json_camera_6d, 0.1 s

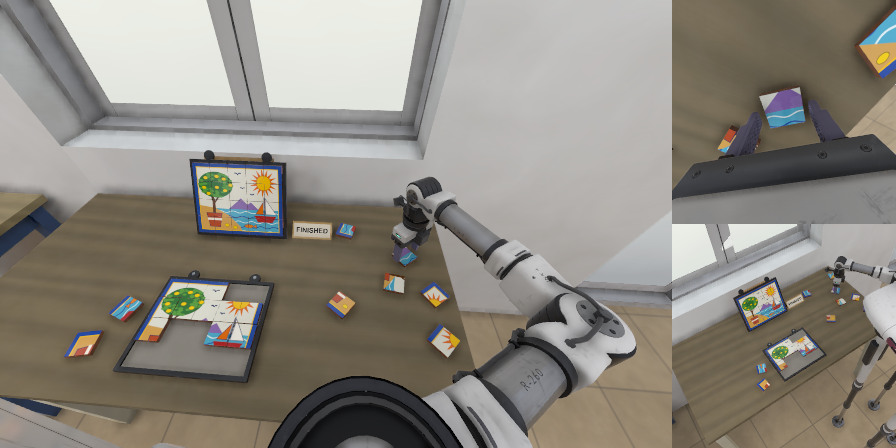R 210 82 769, 1 70 71, 82 -41 40, 66. Base. Camera 634, 0 -70 -71
{"arm": {"position": [0.210, 0.082, 0.769], "rotation": [-0.570, -0.584, 0.578, 0.821, -0.410, 0.396], "gripper": 0.066}, "base": [0.000, 0.000, 0.000]}

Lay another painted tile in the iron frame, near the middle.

{"arm": {"position": [0.210, 0.087, 0.774], "rotation": [-0.563, -0.588, 0.581, 0.826, -0.405, 0.391], "gripper": 0.066}, "base": [0.000, 0.000, 0.000]}
